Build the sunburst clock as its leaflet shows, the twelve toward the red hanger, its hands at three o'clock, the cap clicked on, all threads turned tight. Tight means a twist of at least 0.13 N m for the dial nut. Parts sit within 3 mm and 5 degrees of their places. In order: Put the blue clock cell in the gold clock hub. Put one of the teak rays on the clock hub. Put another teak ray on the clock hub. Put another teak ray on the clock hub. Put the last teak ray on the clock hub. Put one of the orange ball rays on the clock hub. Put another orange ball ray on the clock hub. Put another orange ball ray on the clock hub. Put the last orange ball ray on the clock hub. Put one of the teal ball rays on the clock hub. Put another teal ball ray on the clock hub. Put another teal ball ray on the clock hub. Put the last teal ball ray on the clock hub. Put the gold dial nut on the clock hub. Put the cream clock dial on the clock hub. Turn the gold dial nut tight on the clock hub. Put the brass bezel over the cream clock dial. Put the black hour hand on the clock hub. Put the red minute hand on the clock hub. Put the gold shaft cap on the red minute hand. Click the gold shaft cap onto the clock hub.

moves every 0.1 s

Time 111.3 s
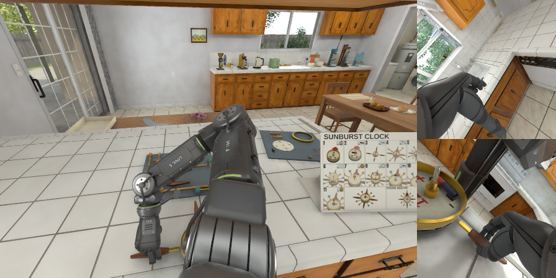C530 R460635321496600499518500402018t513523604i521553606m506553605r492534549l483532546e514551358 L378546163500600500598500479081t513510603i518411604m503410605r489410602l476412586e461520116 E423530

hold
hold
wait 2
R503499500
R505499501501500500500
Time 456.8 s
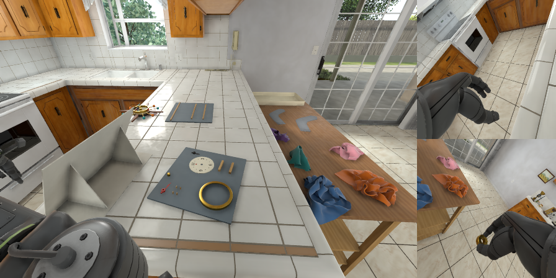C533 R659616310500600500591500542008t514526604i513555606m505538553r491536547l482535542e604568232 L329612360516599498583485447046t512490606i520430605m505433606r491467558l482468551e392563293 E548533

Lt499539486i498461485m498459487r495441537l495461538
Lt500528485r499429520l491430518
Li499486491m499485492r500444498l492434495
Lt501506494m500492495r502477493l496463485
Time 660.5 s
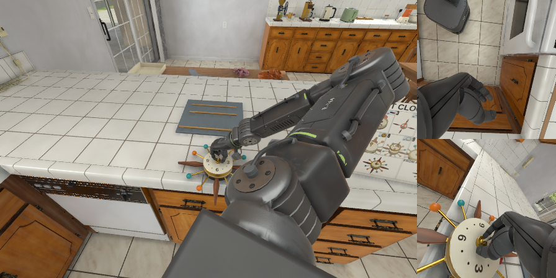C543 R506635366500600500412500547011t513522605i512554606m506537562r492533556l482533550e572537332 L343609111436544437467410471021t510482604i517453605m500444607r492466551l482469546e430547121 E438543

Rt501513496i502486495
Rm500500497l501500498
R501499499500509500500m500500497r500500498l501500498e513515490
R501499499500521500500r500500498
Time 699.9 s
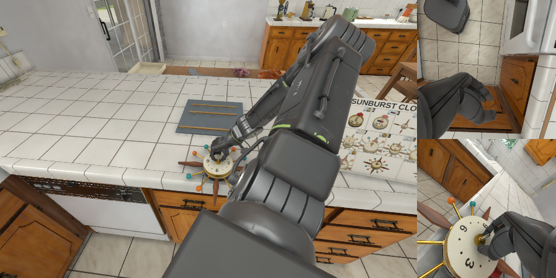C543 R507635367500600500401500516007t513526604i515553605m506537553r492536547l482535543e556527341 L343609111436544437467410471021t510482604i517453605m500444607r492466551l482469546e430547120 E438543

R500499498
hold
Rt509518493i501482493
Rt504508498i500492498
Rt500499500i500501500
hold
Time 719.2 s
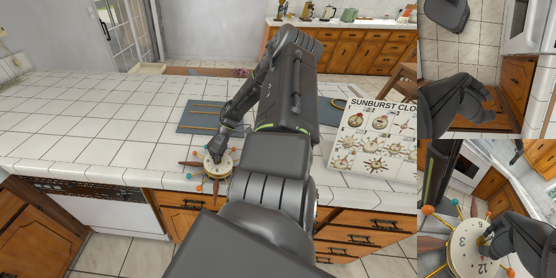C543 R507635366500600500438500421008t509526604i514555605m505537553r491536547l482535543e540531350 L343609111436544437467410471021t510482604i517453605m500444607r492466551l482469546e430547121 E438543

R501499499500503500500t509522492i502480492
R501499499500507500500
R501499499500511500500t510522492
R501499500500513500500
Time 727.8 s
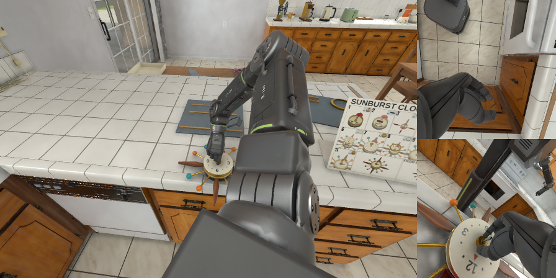C543 R507635365500600500484500401010t513524604i513554605m505538553r491536547l482535543e535535352 L343609111436544437467410471021t510482604i517453605m500444607r492466551l482469546e430547121 E438543

R501500500500509500500
R501500500500512500500
R501500500501513500500
R501500500501514500500
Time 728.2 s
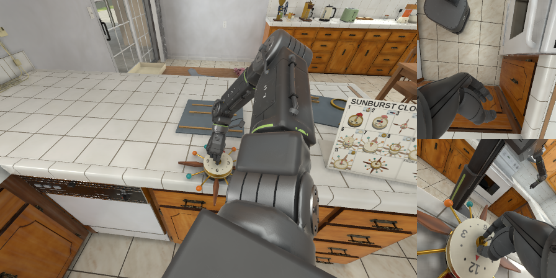C543 R506635366500600500471500404010t511524604i513554605m505538553r491536547l482535543e537534352 L343609111436544437467410471021t510482604i517453605m500444607r492466551l482469546e430547121 E438543

R501500500500514500500
R501500500500514501500
R501500500500514501500
R501500500500514500500
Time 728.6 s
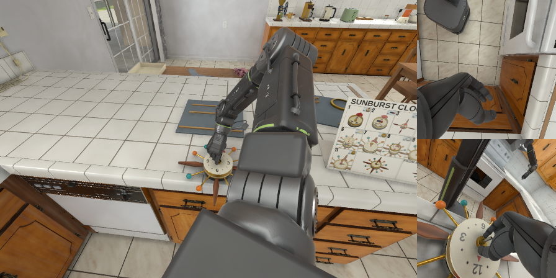C543 R506635366499600500456500410009t510524604i513554605m505538553r491536547l482536543e538533351 L343609111436544437467410471021t510482604i517453605m500444607r492466551l482469546e430547121 E438543

R501500500500514500500t504509498
R501500500500514500500
R501500500500514500500t506511497i502489496
R501500500500514500500t506514496i502487495
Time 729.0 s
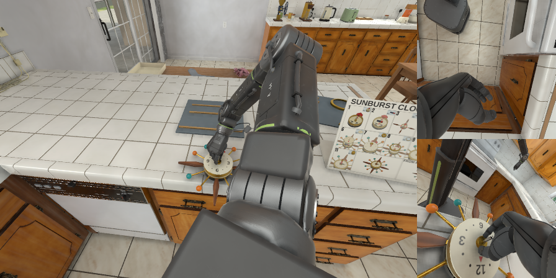C543 R506635366500600500443500418009t510525604i513554605m505538553r491536547l482536543e540532350 L343609111436544437467410471021t510482604i517453605m500444607r492466551l482469546e430547121 E438543

R501500500500514500500t507516495i502485494
R501500500500514500500t507518494i502483494
R501500500500514500500t508520493i502481493
R501501500500514500500t509520493
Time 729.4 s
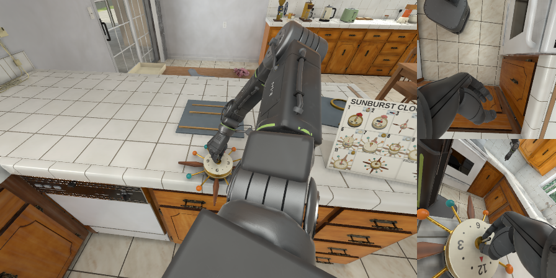C543 R506634366500600501430500428002t510529603i513550604m505538553r491536547l482536543e541530350 L343609111436544437467410471021t510482604i517453605m500444607r492466551l482469546e430547121 E438543

R502503500500514500500t504514495i503486495
R502503500500515500500t504515494i503485494
R503503500500514500500t505516494i503484494
R503503500499514500500
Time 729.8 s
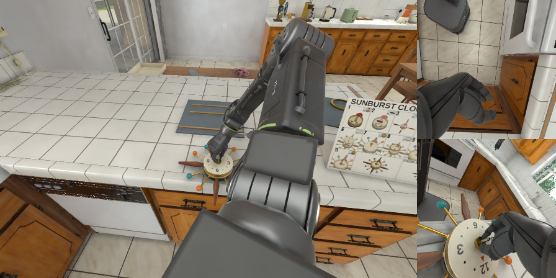C543 R506634366500600501420500440002t509529603i515549604m505538553r491536547l482536543e543529348 L343609111436544437467410471021t510482604i517453605m500444607r492466551l482469546e430547121 E438543

R503503500500514500500
R503503500500514500500
R503504500500513500500
R503504500500510500500
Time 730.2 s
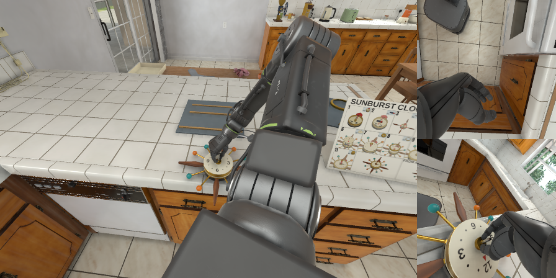C543 R506634366499600500412500453002t508529603i515549604m505538553r491536547l482536543e545527348 L343609111436544438467410471021t510482604i517453605m500444607r492466551l482469546e430547122 E438543

hold
hold
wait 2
R503503501t507515495i501487494r500500501
R503502501t506505499i500496498m500499504r500499503l501499503
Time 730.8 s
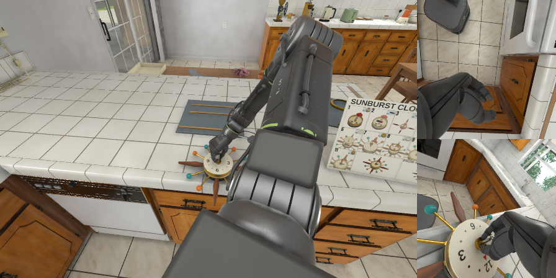C543 R506634366499600501410500456002t507529603i515549604m505538553r491536547l482536543e545527347 L343609111436544438467410471021t510482604i517453605m500444607r492466551l482469546e430547122 E438543

R503501501t506494501i499507501m500498507r500498507l501498505
R502500501t505490501i498511501m500500505r500499505
Rt504488502i498511502m500500505
Rt502488502i497510501m500500504r500500502l500500501
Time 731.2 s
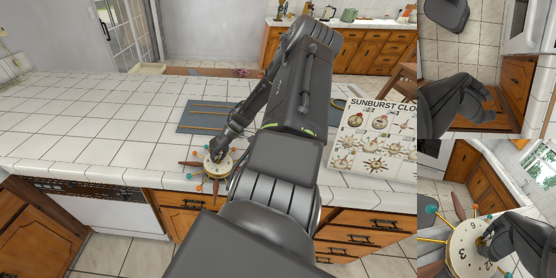C543 R506634366500600501410500456013t512522604i514558605m505537559r491534553l482534548e545527347 L343609111436544437467410471021t510482604i517453605m500444607r492466551l482469546e430547121 E438543

Rt501496501i499503500l500500501
R501499499t499500500i500499500l500500501
Rt499502500i500498500r500500501l500500501
Rr500500501l500500501
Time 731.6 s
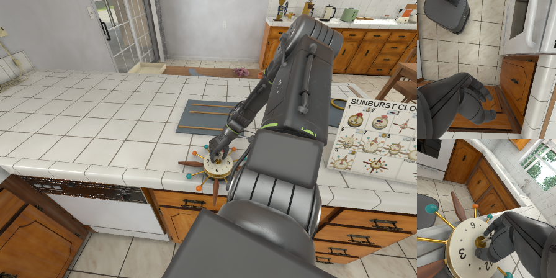C543 R506634366500600501410500456017t512518605i513560606m505536562r491534554l482533549e545527347 L343609111436544437467410471021t510482604i517453605m500444607r492466551l482469546e430547121 E438543

Rt500501500
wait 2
R501500499500495500500
R501500499500490500500
R501500500500485500500
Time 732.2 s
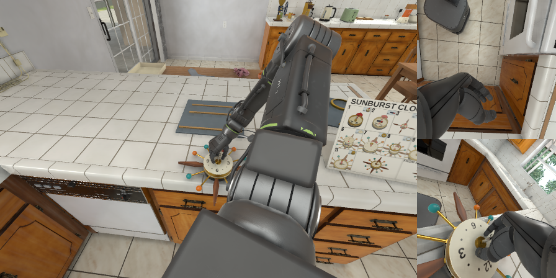C543 R506634365500600501413500450017t512519605i513560606m505536562r491534555l482533549e545527347 L343609111436544437467410471021t510482604i517453605m500444607r492466551l482469546e430547121 E438543

R502501500500481500500
R501501500500478500500
R501501500500476500500
R501500500500476500500e489506506
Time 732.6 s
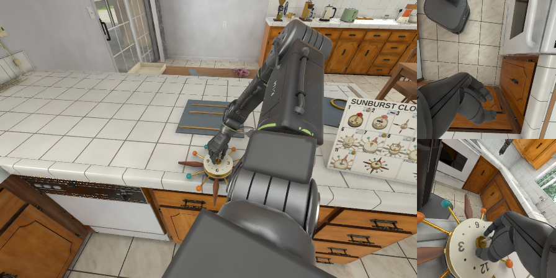C543 R506635365500600500428500431017t512519605i513560606m505536562r491534555l482533549e542529349 L343609111436544437467410471021t510482604i517453605m500444607r492466551l482469546e430547121 E438543

R501500499500476500500
R501500499500476500500
R501500499500476500500
R501500500500476500500
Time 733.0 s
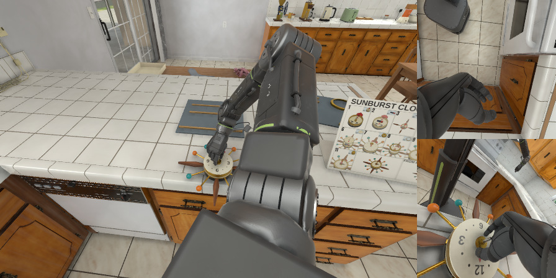C543 R506635365499600500447500415017t512519605i513560606m505536562r491534555l482533549e539531350 L343609111436544437467410471021t510482604i517453605m500444607r492466551l482469546e430547121 E438543

R501500500500477499500
R501501500500477499500
R501501500500478500500
R501500500500481500500
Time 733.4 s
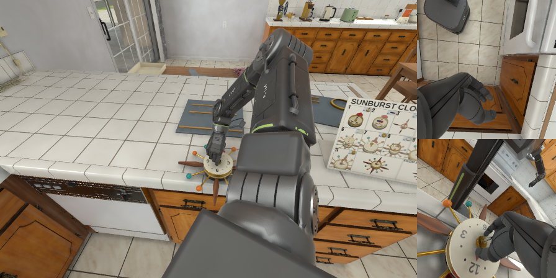C543 R507635365500600500473500404017t512519605i513560606m505536562r491534555l482533549e537534352 L343609111436544437467410471021t510482604i517453605m500444607r492466551l482469546e430547121 E438543

R501500500500484500500
hold
R501500499500495500500
hold
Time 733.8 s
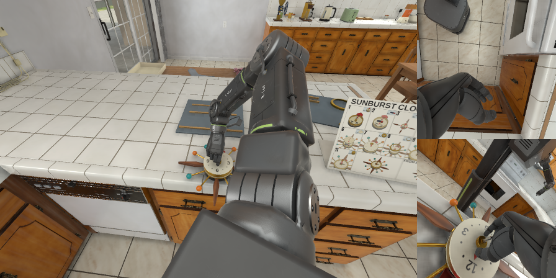C543 R507635365500600500484500401017t512519605i513560606m505536562r491534555l482533549e535534352 L343609111436544437467410471021t510482604i517453605m500444607r492466551l482469546e430547121 E438543

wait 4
R501500500
hold
R501501500m499501501
hold
R501502500
hold
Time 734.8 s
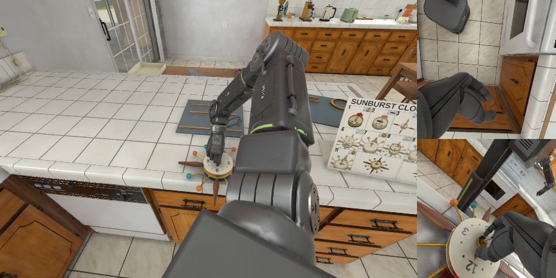C543 R507635365500600500484500401017t512519605i513560606m505537563r491534555l482533549e535535352 L343609111436544437467410471021t510482604i517453605m500444607r492466551l482469546e430547121 E438543

R501501500
R501500500
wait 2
Rm501500500
hold
Ri500499499m501500499
Rt500502499i500497499l501499501
R501500500499500499500t501508498i501492498l501499500
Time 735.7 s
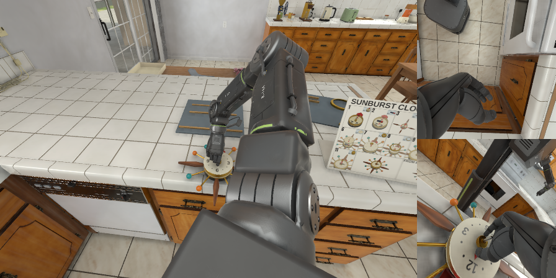C543 R506635365500600500484500401015t513520604i513558605m506537562r491534555l482533550e535535352 L343609111436544437467410471021t510482604i517453605m500444607r492466551l482469546e430547121 E438543

R501499500499500498500t501515497i502486497m500500497r500500498l500500498
R501499500498500497500t502520494i503481494l501500498
R501499500498500496500t501515496i502486496r500500498l501500498
R500500500498500496500t500506499i500494499m500500497r500500498l501500498
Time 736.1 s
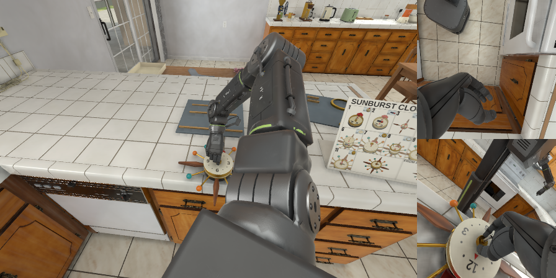C543 R506635366503600498484499401009t513525604i513555604m506537560r491534553l483533548e534536353 L343609111436544437467410471021t510482604i517453605m500444607r492466551l482469546e430547121 E438543

R501500499498500497500t500501500i500498500r500500498
R501499500498500497500t499500500i500499500m500500497r500500498l500500498
R501500500t500501500r500500498l500501499
R501500500499500498500t500504499i500496499r500501499
